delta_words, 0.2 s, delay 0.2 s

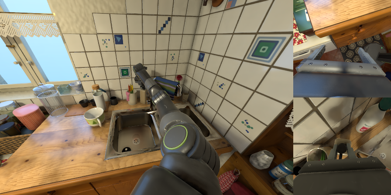R -21 388 779, 17 90 40, 93 0 -38, 29. L -619 542 27, 11 84 53, 97 1 -23, 110. Camera 555, 0 54 84, 100 0 0

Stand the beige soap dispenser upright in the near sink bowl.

R up 31 tipaway 0 close 29 L near 1 tipaway 0
